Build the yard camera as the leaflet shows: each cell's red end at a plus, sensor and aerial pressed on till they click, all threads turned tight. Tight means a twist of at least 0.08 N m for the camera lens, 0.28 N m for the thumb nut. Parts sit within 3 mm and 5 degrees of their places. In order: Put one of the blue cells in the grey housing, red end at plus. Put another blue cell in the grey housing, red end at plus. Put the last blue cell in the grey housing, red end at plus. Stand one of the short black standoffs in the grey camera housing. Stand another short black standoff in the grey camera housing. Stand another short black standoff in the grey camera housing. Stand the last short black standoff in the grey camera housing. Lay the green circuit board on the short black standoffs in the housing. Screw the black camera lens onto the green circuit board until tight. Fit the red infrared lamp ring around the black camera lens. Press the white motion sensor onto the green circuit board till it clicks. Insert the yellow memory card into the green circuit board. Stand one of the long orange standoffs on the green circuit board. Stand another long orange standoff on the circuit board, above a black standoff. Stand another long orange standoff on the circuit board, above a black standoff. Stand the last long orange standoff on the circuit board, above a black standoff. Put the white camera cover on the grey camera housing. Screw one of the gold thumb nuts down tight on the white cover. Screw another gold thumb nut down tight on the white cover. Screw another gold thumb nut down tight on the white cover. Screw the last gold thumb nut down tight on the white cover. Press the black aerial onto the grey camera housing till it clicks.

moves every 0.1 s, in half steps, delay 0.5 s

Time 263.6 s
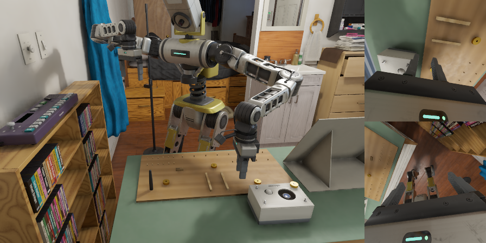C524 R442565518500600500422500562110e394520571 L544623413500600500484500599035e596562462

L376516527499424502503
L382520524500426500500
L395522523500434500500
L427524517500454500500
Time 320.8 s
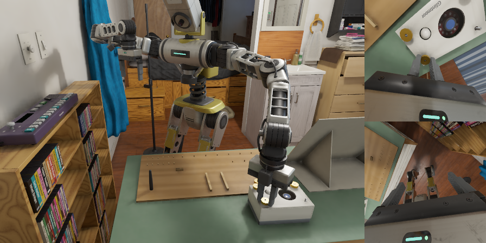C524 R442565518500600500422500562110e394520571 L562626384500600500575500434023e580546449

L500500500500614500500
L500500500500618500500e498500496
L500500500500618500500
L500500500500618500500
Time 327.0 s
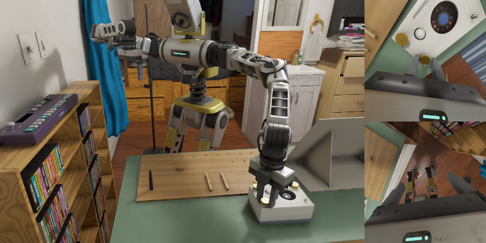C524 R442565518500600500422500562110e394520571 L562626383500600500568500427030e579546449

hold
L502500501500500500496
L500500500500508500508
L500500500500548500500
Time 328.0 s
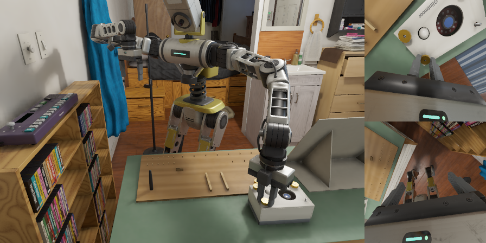C524 R442565518500600500422500562110e394520571 L562626383500600500556500417023e580546449

L500500500500618500500
L500500500500618500500
L500500500500618500500
L500500500500618500500
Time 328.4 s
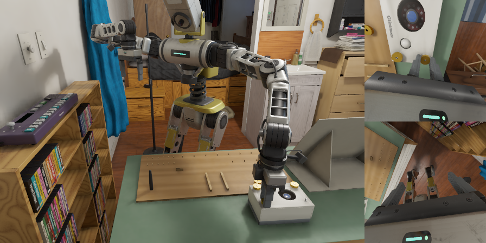C524 R442565518500600500422500562110e394520571 L562626384500600500473500404023e580546449

L500500500500618500500
L500500500500618500500e498496499
L500500500500618500500
L500500500500618500500
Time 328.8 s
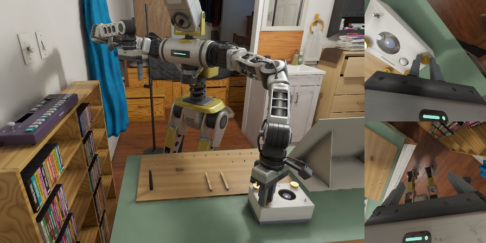C524 R442565518500600500422500562110e394520571 L562626384500600500409500459023e580547449

L500500500500618500500
L500500500500618500500
L500500500500618500500
L500500500500618500500
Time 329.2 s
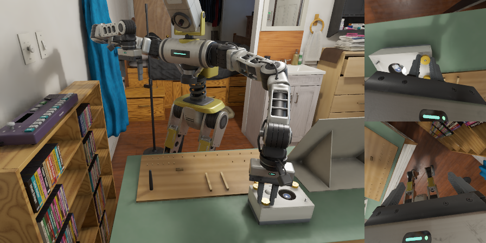C524 R442565518500600500422500562110e394520571 L562626384500600500410500543023e580547449

L500500500500618500500
L500500500500618500500
L500500500500618500500
L500500500500618500500e498496499
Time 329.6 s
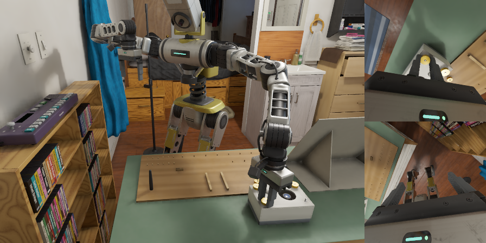C524 R442565518500600500422500562110e394520571 L562626384500600500475500597023e580548450

L500500500500614500500
L500500500500594500500
L500500500500570500500
L500500500500542500500
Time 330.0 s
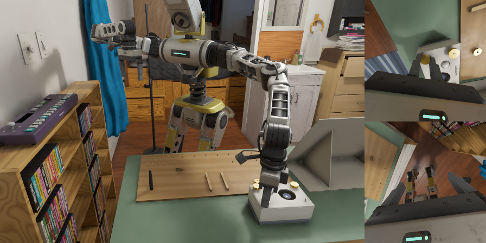C524 R442565518500600500422500562110e394520571 L562626383500600500558500581023e580549450

L500500500500520500510
L500500500500506500507
hold
hold
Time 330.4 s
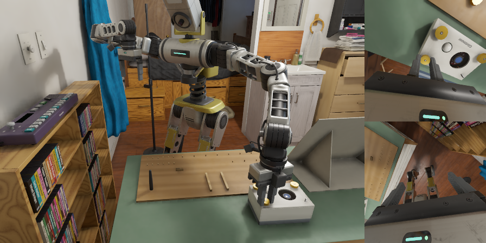C524 R442565518500600500422500562110e394520571 L562626383500600500598500519023e580548450

hold
hold
L500500500500450500500
L500500500500402500500
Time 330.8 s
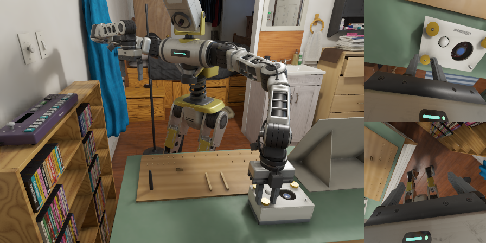C524 R442565518500600500422500562110e394520571 L562626383500600500600500505030e580548450

L500500500500382500500
L500500500500380500500
L500500500500380500500
L500500500500380500500e498492499
L500500500500380500500
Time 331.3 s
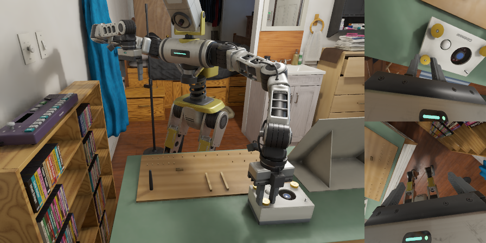C524 R442565518500600500422500562110e394520571 L562626383500600500592500540030e580549450

L500498500500380500500
L500500500500380500500
L500500500500380500500
L500500500500380500500
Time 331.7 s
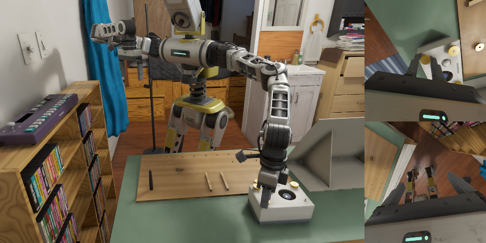C524 R442565518500600500422500562110e394520571 L563626384500600500527500596030e580548450

L500500500500378500500
L500500500500378500500
L500500500500380500500
L500500500500380500500e498492499
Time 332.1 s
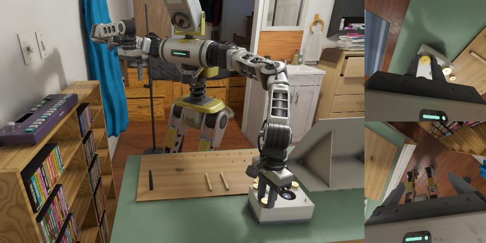C524 R442565518500600500422500562110e394520571 L563626383500600500442500582030e580548449

L500500500500380500500
L500500500500380500500
L499500502501380498500
L500500500501380498500
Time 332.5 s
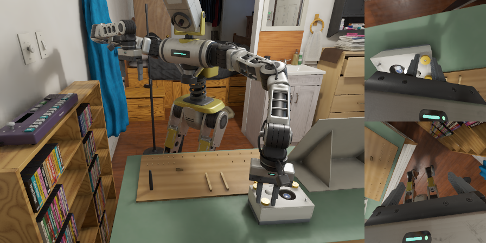C524 R442565518500600500422500562110e394520571 L562626384500600500400500506030e580548449

L500500500500384500500
L500500500500404500500
L500500500500430500500
L500500500500460500500
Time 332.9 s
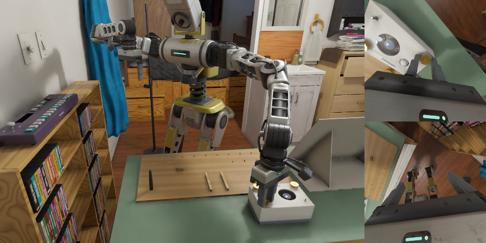C524 R442565518500600500422500562110e394520571 L563626384500600500433500426030e580547449

L500500500500480500492
hold
hold
hold
